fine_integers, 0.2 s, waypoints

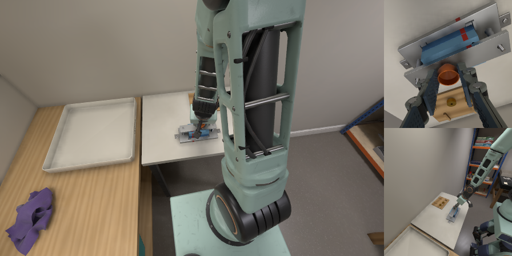R 414 -4 97, 37 -9 -92, 21 98 -1, 32. Base. Camera -10 122 713, 55 -10 -83, -19 -98 0
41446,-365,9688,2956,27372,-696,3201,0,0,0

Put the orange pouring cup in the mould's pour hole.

41438,-363,9535,2964,27383,-693,2846,3,-1,0
